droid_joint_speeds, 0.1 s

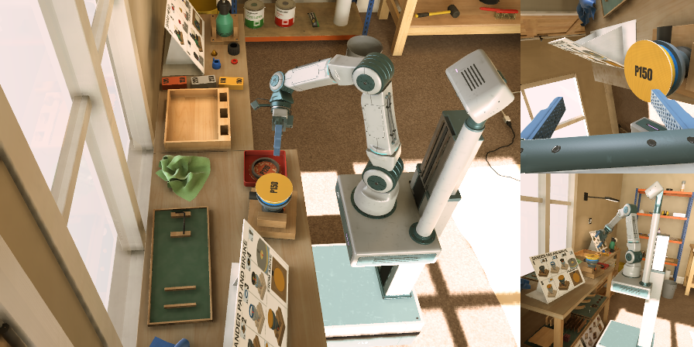R joints 33 11 -6 117 50 91 -47, 414 -60 294, 14 85 -51, -8 -50 -86, 110. Torso joints 479. Base. Camera 578 1077 1530, -6 -64 -77, -100 7 2

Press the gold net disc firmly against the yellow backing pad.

done
